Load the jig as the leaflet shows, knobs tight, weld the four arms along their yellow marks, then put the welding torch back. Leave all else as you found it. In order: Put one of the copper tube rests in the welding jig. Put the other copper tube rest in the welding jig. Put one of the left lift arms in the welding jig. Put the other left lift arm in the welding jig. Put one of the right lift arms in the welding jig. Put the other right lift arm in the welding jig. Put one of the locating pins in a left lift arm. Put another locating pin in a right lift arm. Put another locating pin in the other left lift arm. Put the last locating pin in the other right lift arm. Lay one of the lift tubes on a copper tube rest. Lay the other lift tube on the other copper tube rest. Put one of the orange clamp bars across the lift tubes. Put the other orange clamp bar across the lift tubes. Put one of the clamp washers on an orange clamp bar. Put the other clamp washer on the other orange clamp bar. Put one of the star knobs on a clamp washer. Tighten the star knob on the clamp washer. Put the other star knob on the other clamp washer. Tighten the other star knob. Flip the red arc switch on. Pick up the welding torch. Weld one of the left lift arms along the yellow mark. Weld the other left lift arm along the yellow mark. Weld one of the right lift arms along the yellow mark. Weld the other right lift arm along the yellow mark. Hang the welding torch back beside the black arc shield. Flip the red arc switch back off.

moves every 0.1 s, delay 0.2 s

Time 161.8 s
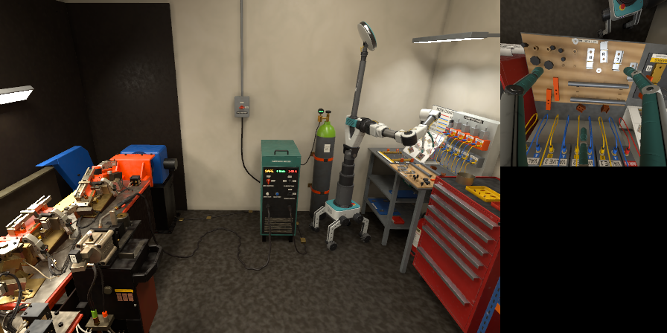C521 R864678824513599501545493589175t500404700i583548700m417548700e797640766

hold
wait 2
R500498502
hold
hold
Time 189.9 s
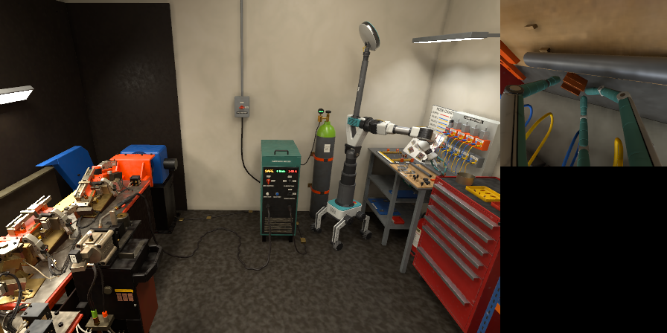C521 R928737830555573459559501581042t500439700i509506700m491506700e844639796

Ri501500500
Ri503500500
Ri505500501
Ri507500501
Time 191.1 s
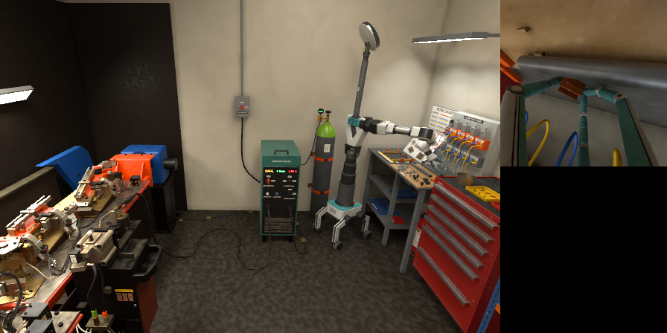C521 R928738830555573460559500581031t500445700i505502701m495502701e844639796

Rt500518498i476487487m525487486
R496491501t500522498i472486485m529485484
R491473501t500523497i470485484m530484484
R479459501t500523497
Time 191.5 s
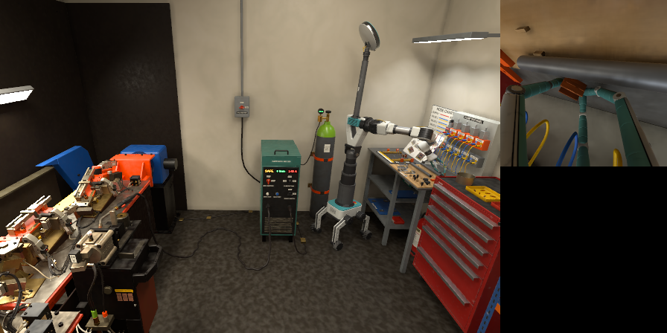C521 R928738830555573460558500581027t500448699i504500699m497500699e844639796

R461458501m530484484
R444468501500500500500
R433478501
R429483502
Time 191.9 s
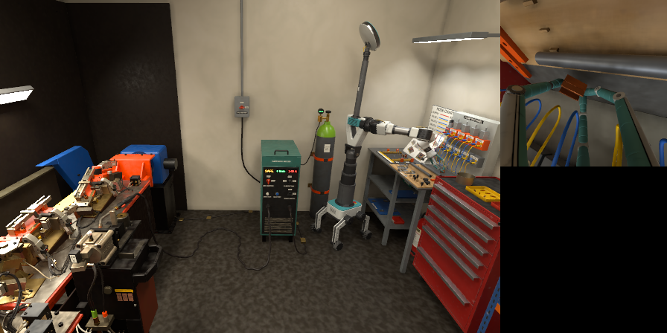C521 R921728831555573460558500581026t500449699i504501699m497501699e835640789

R427485502
R433483507500499500500
R448478519500497501500
R464475534500495502500
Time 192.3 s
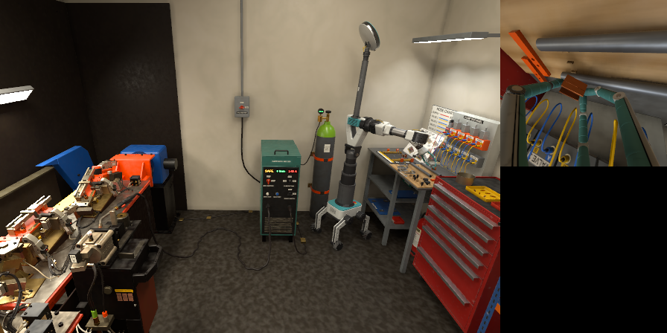C521 R899723831556573461558500581026t500449699i504501699m497501699e823645781

R478481551500492502500
R485488563500490502500
R487495570500489502500e560475546
R487497572500489502500e561474553
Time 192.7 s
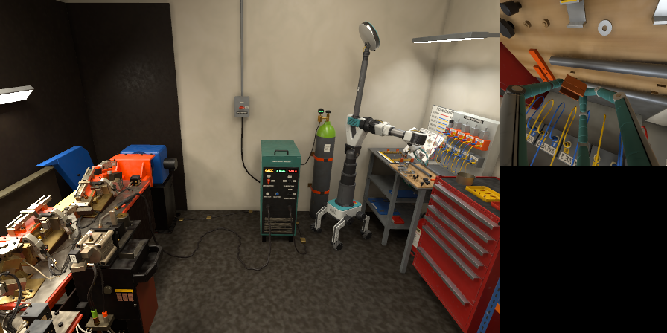C521 R888717842557574464553500585026t500449699i504501699m497501699e830642785

R487498572500489502500e559474560
R487498572501488501500e552477563
R487498571501488501500e546482565
R487498571501488501500
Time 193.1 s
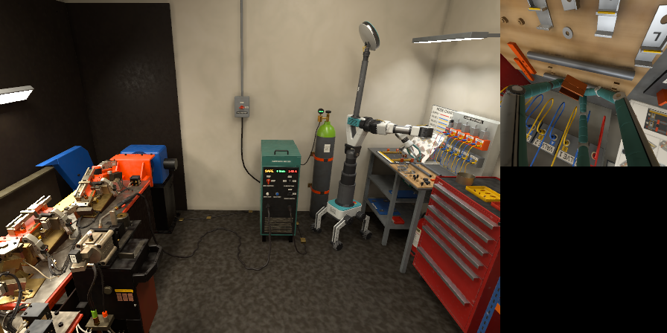C521 R885716865560575472542501591026t500449699i504501699m497501699e851633805

R487498571500488501500
R486499572500488500500
R487499572500488499500
R487499572501488499500
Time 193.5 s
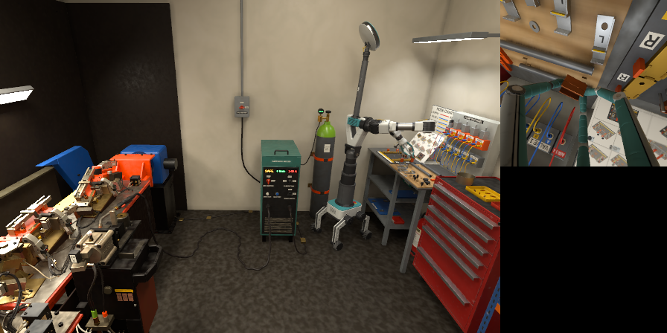C521 R881716888562576480530500595026t500449699i504501699m497501699e864629828

R487498571501488499500
R487498571500488499500
R487498571500488499500
R487499571500488498500
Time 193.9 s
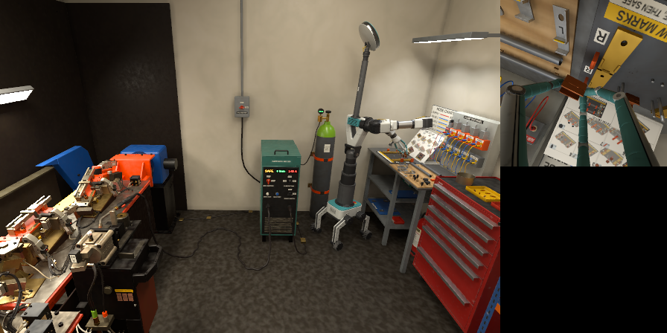C521 R878716911565575488518500598026t500449699i504501699m497501699e871629851

R487501570500489498500
R487507568500491498500
R489520562500494499500
R491528550
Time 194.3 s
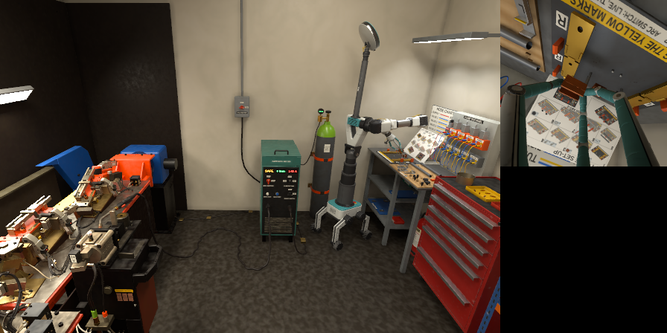C521 R875716932567574495507500600026t500449699i504501699m497501699e872629867

R493524531
hold
hold
R498499501
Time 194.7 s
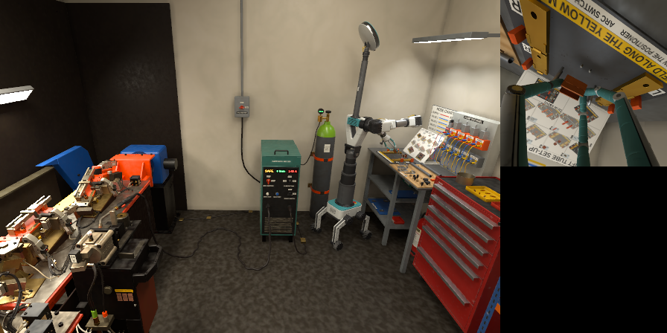C521 R873724950568573498502501600026t500449699i504501699m497501699e870635885

hold
R499499501
R499505500
R499512499500501500500
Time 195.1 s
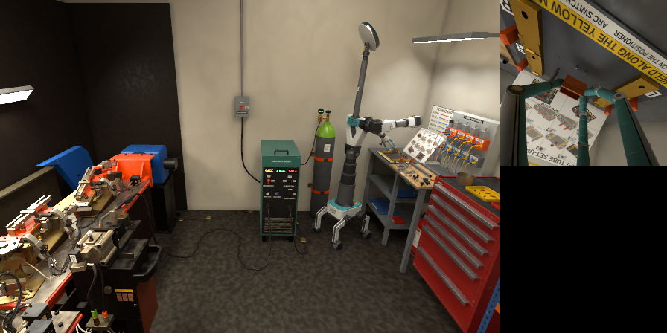C521 R873725950568573499501500600026t500449699i504501699m497501699e870635885

R499519499500502499500
R499522499
R499520500500502499500
R498516499
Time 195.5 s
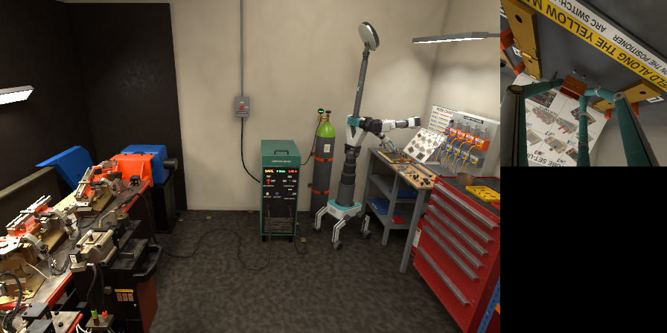C521 R873729950568573498503500600026t500449699i504501699m497501699e870637886

R498510500
hold
hold
hold
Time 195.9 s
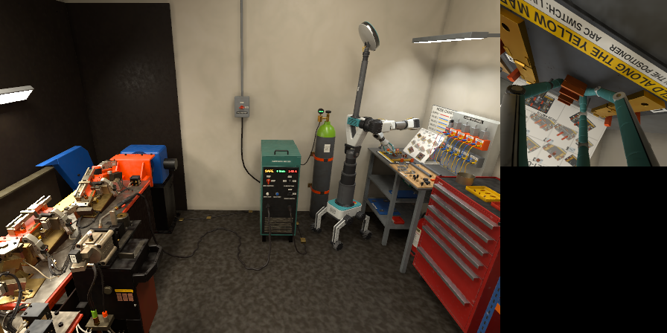C521 R873734950568573498504500600026t500449698i504501699m497501699e870641888

R498499500
hold
R498500500
R498503500
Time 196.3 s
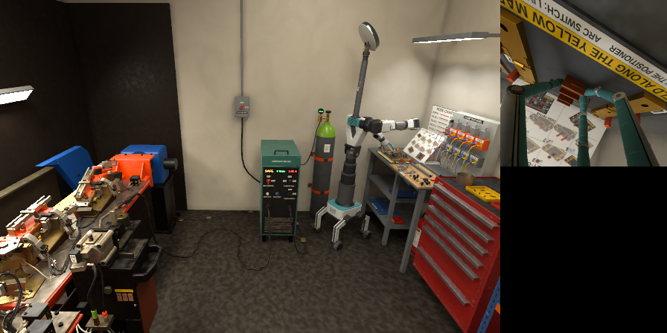C521 R873735950568573498504500600026t500449698i504501699m497501699e870641888

R498505500
hold
R498502501
hold
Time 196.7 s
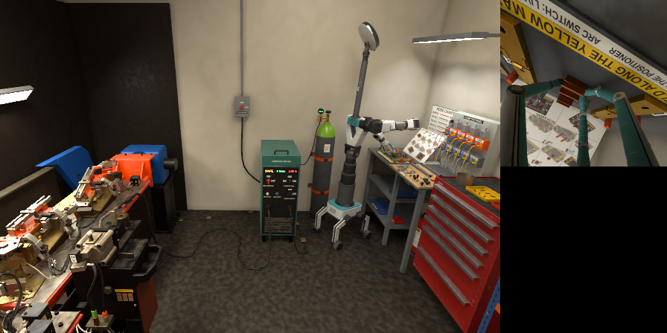C521 R873736950568573498504500600026t500449698i504501699m497501700e870642888

hold
Rt500499500i487494494m514493493
Rt500491500i506505500m494505500
Rt500488500
hold
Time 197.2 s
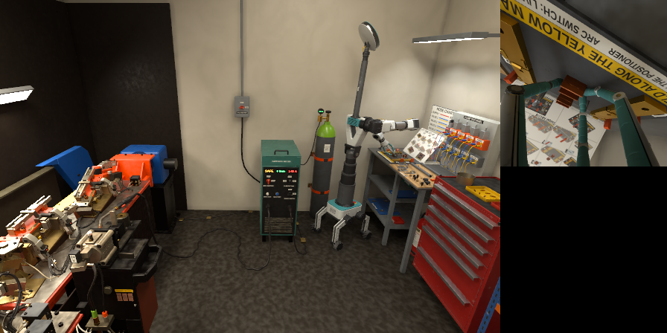C521 R873737950568573498504500600030t500445699i505501699m495501699e870642888

Rt500501500i507505502
Rt500506500i510506504
Rt500506500i512506504
Ri513506504
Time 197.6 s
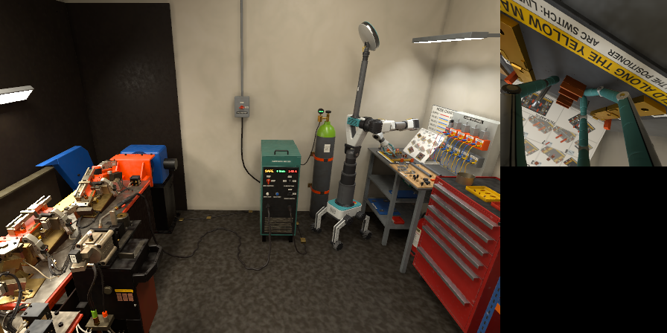C521 R873736950568573497504500600039t500441699i506505698m491505700e870642888

Ri514505504
Rt500501500i514504504
hold
Ri514503504
Ri515503504
hold
R498491498t500507501i508505501m493504500
R497472494501501501500t500513501e503486485
R496460483505506504500t500506501m495503500
